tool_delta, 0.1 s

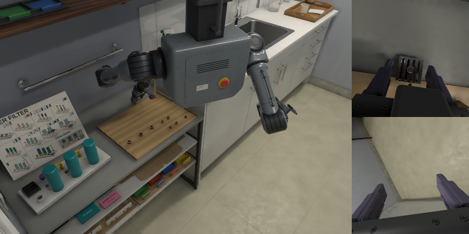R 658 1052 1214, 68 70 21, -65 71 -26, 94. L -263 1086 1463, -34 88 33, 70 0 71, 63. Base. Camera 1118, 0 65 76, 100 0 0

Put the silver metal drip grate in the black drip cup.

R500500500 L494500511500500500500 B500500500
